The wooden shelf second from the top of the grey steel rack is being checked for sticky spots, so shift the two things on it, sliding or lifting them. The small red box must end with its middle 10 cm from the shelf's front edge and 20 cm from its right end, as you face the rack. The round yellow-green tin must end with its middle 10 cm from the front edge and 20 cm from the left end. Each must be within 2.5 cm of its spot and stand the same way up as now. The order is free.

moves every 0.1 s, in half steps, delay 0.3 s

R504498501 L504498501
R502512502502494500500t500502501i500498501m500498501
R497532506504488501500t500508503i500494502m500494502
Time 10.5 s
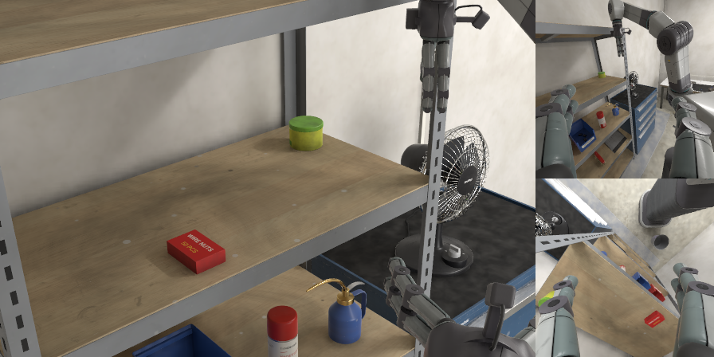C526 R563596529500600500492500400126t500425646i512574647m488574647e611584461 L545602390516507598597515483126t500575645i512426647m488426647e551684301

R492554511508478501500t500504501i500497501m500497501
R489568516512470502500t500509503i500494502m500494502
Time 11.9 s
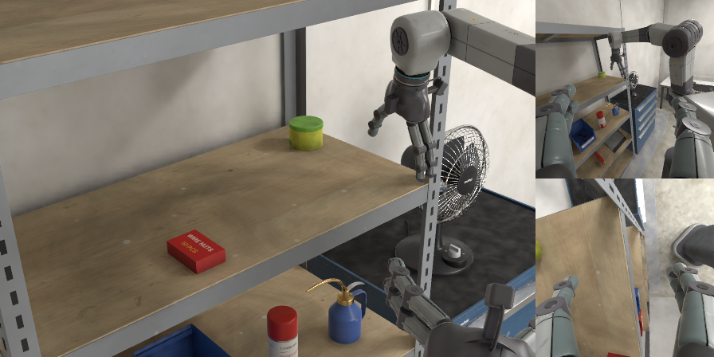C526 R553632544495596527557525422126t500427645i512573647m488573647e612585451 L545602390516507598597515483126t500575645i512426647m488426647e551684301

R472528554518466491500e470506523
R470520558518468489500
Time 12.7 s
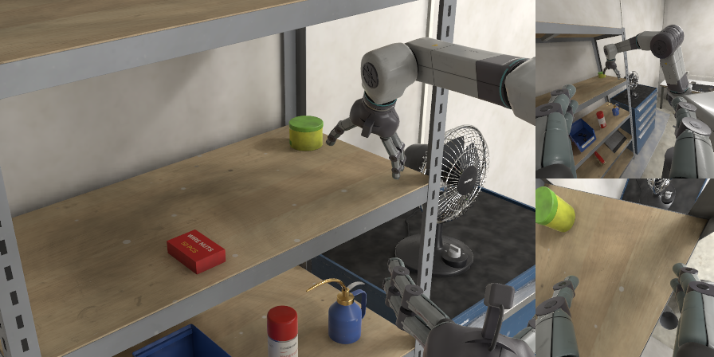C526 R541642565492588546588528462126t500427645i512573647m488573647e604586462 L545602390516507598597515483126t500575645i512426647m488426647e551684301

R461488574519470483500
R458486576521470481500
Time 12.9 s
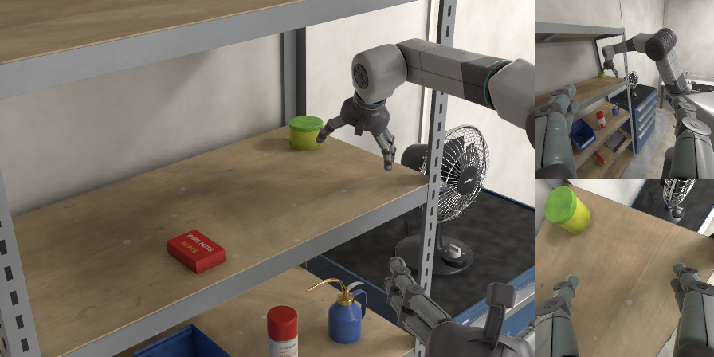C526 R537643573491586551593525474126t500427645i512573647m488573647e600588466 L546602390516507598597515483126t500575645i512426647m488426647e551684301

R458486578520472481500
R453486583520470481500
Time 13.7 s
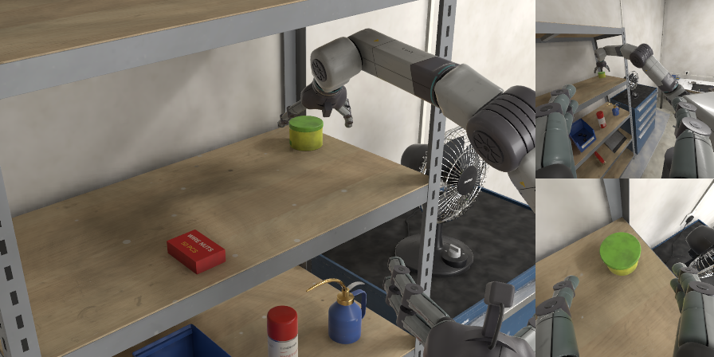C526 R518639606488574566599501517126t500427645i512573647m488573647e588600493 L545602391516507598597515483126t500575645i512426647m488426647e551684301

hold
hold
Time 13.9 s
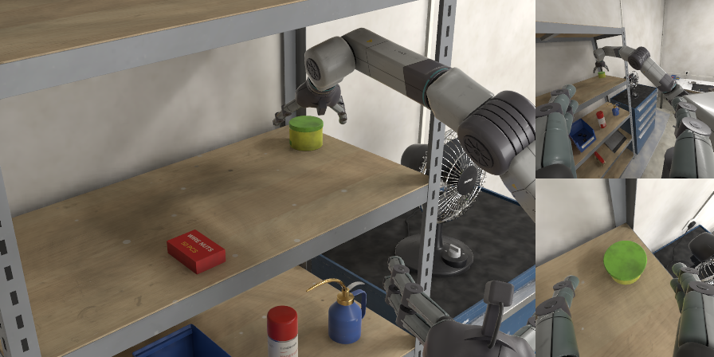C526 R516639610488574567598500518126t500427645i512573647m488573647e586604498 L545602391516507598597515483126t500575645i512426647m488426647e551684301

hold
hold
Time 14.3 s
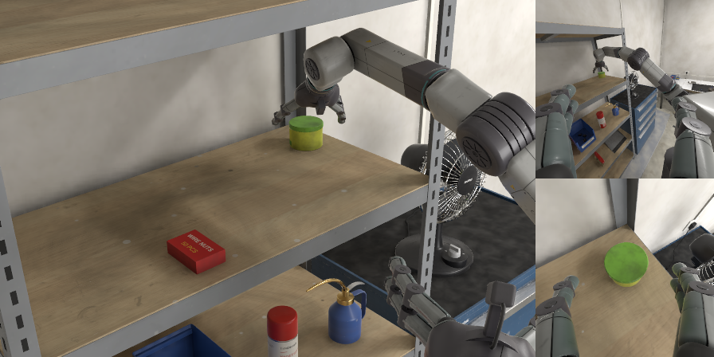C526 R516640611488573567598500518126t500427645i512573647m488573647e586605500 L546602390516507598597515483126t500575645i512426647m488426647e551684301

R505492495
hold
hold
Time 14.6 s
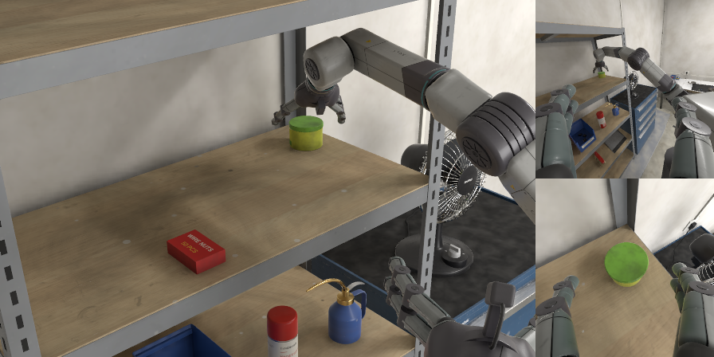C526 R515640611488573567598500518126t500427645i512573647m488573647e586605500 L545602390516507598597515483126t500575645i512426647m488426647e551684301

hold
R500512510t500503500i500498500m500498500
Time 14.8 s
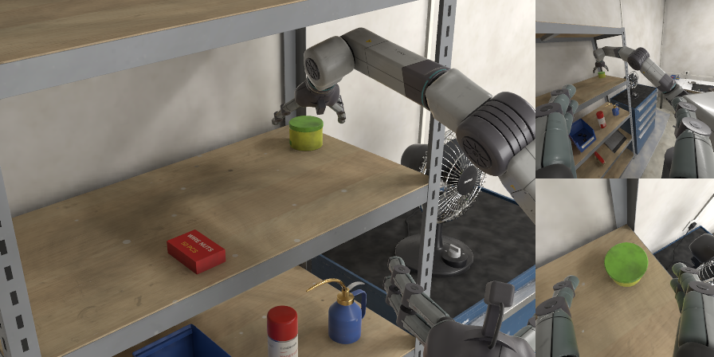C526 R516639610488573567598500518126t500427645i512573647m488573647e586605499 L545602391516507598597515483126t500575645i512426647m488426647e551684301

R500530522t500509500i500493500m500493500
R500544535t500512500i500489500m500489500
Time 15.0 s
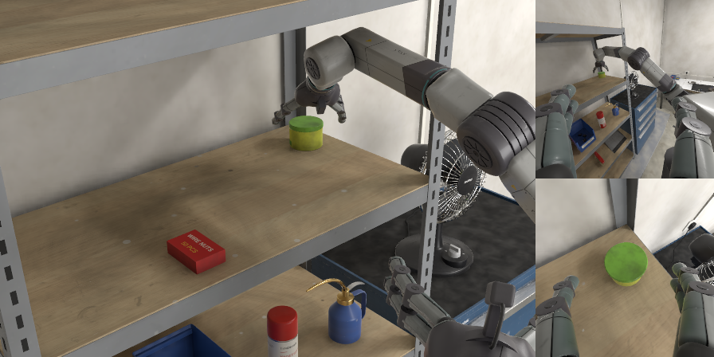C526 R516639610488573567598500518126t500427645i512573647m488573647e586605499 L545602390516507598597515483126t500575645i512426647m488426647e551684301

R498546536t500511500i500489500m500489500
R499538530t500508500i500490500m500490500
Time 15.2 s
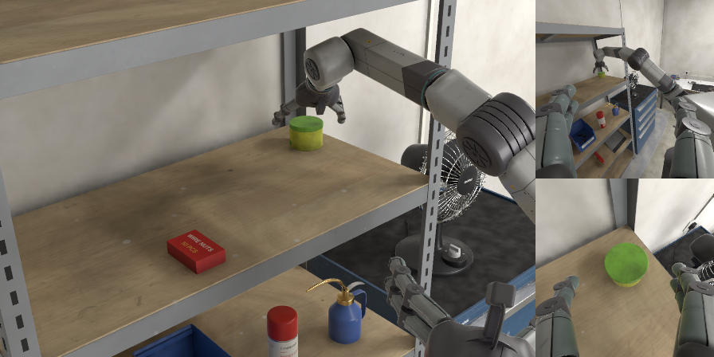C526 R515641612488573567598500518126t500428646i512571647m488571647e585605500 L546602390516507598597515483126t500575645i512426647m488426647e551684301

R500530522t500506500i500490500m500490500
R500516514t500505500i500489500m500489500
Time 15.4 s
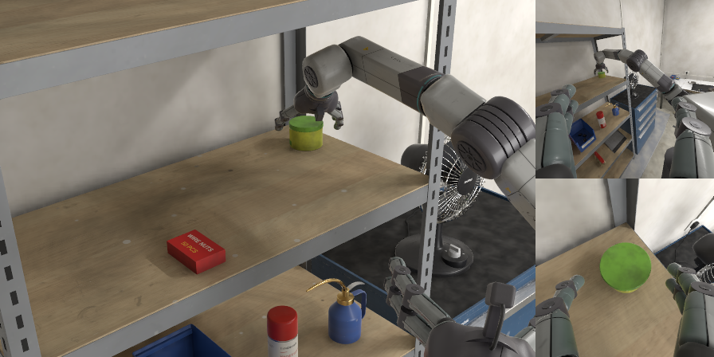C526 R515646615488573567598499518110t500436646i512564647m488564647e585608503 L545602390516507598597515483126t500575645i512426647m488426647e551684301

R501508506t500505500i500490500m500490500
Rt500506500i500489500m500489500
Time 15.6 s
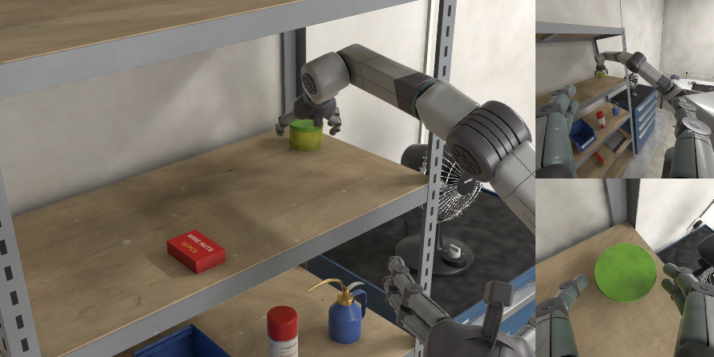C526 R515650619488574567598500518100t500441646i512558647m488558647e584611506 L545602391516507598597515483126t500575645i512426647m488426647e551684301

Rt500507500i500489500m500489500
Rt500508500i500489500m500489500
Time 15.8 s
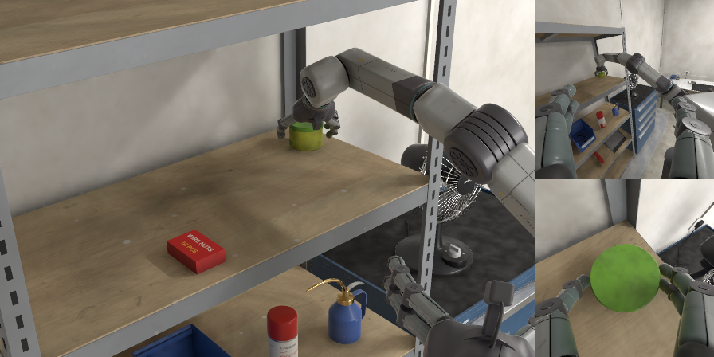C526 R514652621488574567598500518090t500444646i512552647m488552647e583613508 L545602391516507598597515483126t500575645i512426647m488426647e551684301

Rt500508500i500496500m500501500
Rt500508500i500496500
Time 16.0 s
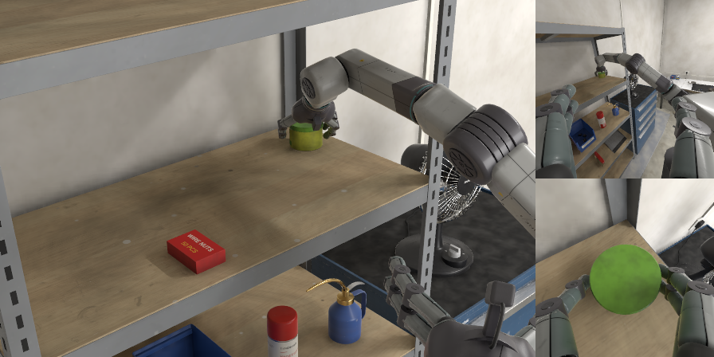C526 R514652621488573567598500518081t500447646i512546647m488546647e583613508 L545602391516507598597515483126t500575645i512426647m488426647e551684301

Rt500501500i500497499m500496499
R505490495t500510499i500488498m500486498
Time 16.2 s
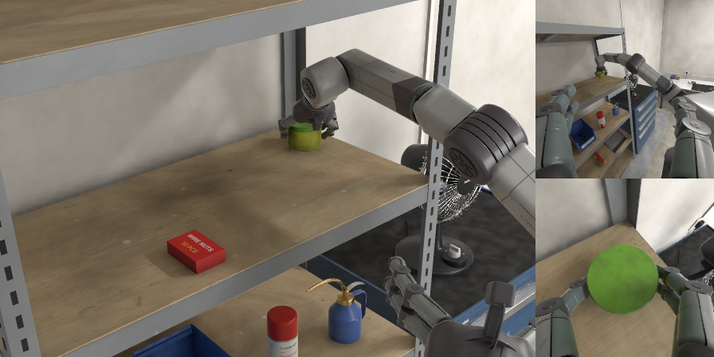C526 R514652621488573567598500518072t500452646i512540647m488541647e583613508 L546602391516507598597515483126t500575645i512426647m488426647e551684301

R505482493t500519498i500480497m500479497
R505466485t500523497i500480496
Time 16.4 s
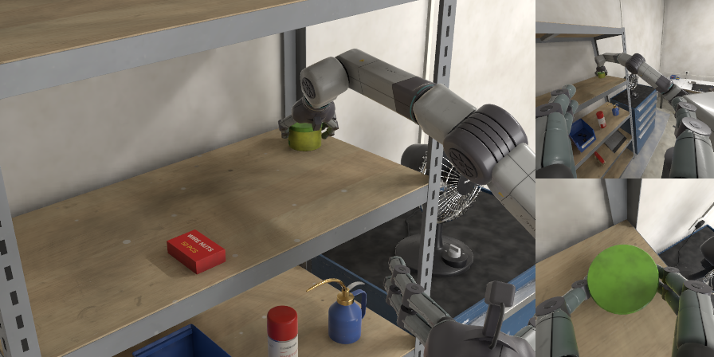C526 R514652621488573567598500518071t500454646i512541647m488544647e583613508 L545602391516507598597515483126t500575645i512426647m488426647e551684301

R506458477t500526496i500479496m500480497
R506464479t500527496
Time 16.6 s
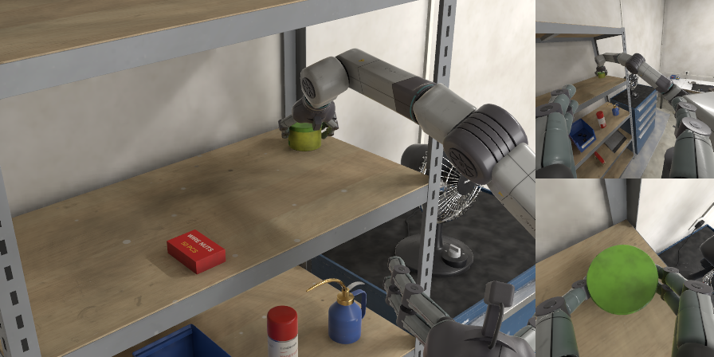C526 R514652621488574567598500518069t500453646i512539647m488540646e583613508 L545602391516507598597515483126t500575645i512426647m488426647e551684301

hold
Rt500526496i500479496m500480497
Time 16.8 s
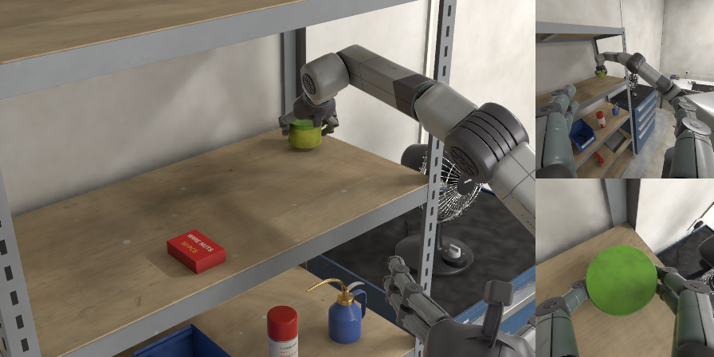C526 R514650620488574567598500518068t500453646i512538647m488539647e583612507 L545602391516507598597515483126t500575645i512426647m488426647e551684301

R502496498
hold
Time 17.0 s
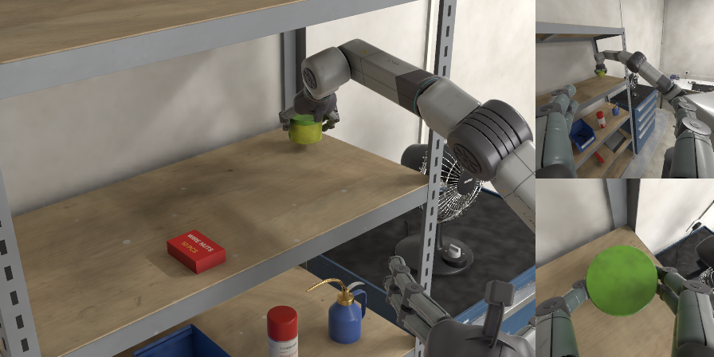C526 R515646618488573567598500518067t500454646i512538646m488539647e584610505 L546602390516507598597515483126t500575645i512426647m488426647e551684301

hold
R484488485502498500500
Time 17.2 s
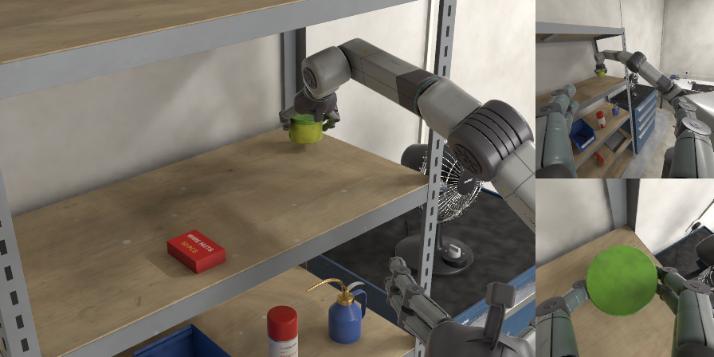C526 R515646618488573567598500518067t500454646i512538646m488539647e584610506 L545602390516507598597515483126t500575645i512426647m488426647e551684301

R460480471502494502500
R433474452500488502500
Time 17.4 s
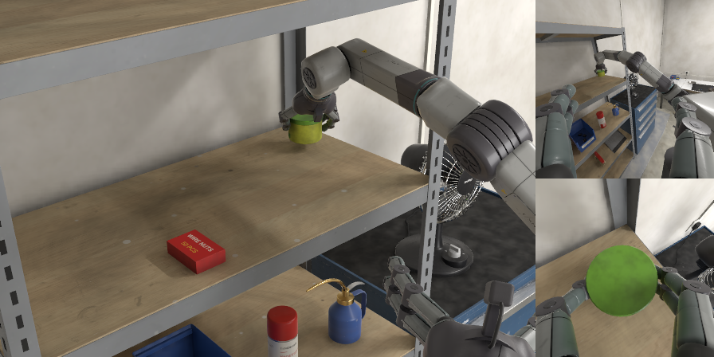C526 R515646618488574567598500518067t500454646i512538646m488539647e584610506 L545602391516507598597515483126t500575645i512426647m488426647e551684301

R423474438500486500500 L501498494
R421476428500482500500e481516493
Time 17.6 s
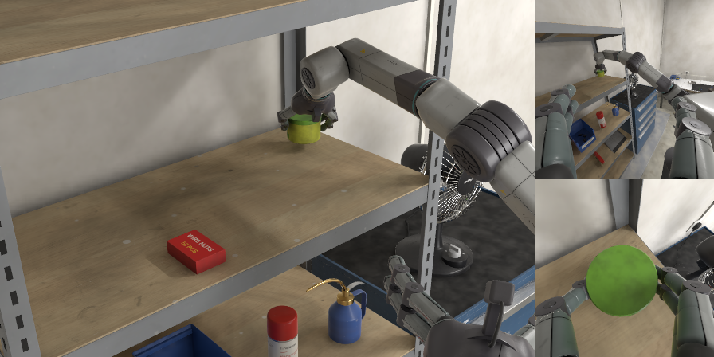C526 R512646617487573567598500519067t500454646i512538646m488539647e584611506 L546602391516507598597515483126t500575645i512426647m488426647e551684301

R424480422500480500500e484508487
R429480417500478500500
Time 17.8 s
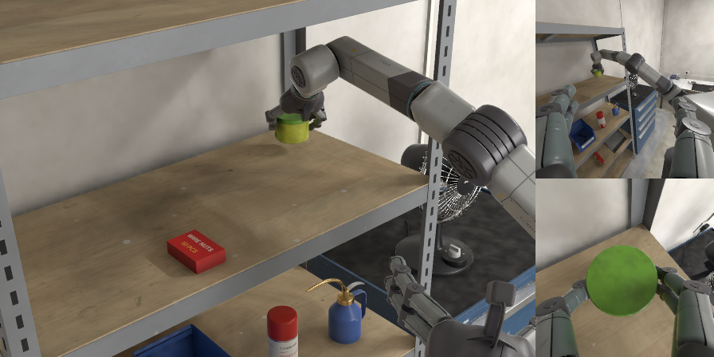C526 R507644613485573566597500522067t500454646i512538646m488539647e582612505 L546602391516507598597515483126t500575645i512426647m488426647e551684301

R434482412500478500500
R435486408500476502500
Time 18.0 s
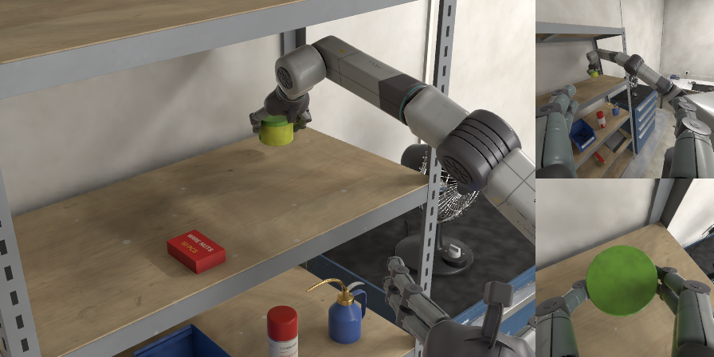C526 R496642605480573565595500530067t500454646i512538646m488539647e580614504 L545602391516507598597515483126t500575645i512426647m488426647e551684301

R437488408500476502500
R439488406500476500500e481502458
